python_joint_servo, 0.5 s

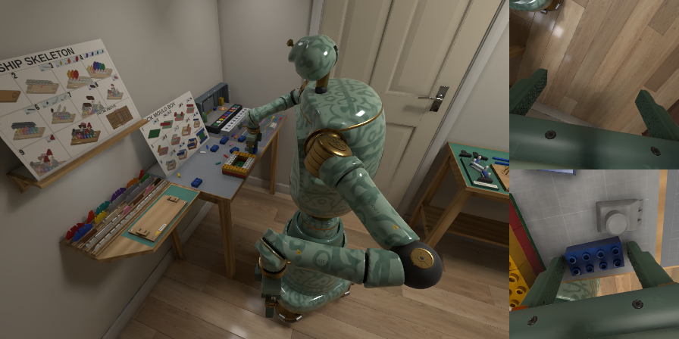R joints 17 68 -31 125 90 -102 -92, 348 -346 21, 1 0 -100, -22 -98 0, 78. L joints -62 54 56 135 101 -102 45, 215 470 84, 0 0 -100, 0 100 0, 110. Torso joints 279. Base. Camera 227 824 792, 8 -79 -61, -100 -10 0
right.servo_j([0.300, 1.185, -0.549, 2.176, 1.570, -1.776, -1.605])
right.gripper.move(0.078)
left.servo_j([-1.080, 0.944, 0.975, 2.352, 1.758, -1.774, 0.777])
left.gripper.move(0.110)
torso.move(0.279)
base.move(0.000, 0.000, 0.000)

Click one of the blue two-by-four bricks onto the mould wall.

right.servo_j([0.322, 1.203, -0.547, 2.195, 1.606, -1.797, -1.585])
right.gripper.move(0.053)
left.servo_j([-1.080, 0.943, 0.975, 2.351, 1.758, -1.774, 0.776])
